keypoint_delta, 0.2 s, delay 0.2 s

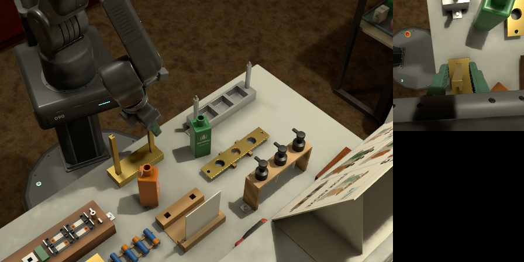R -110 1009 861, 23 95 20, 66 0 -76, 34. Camera 1128, 0 77 64, 100 0 0

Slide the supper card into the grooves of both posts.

R488441487502501494495501503
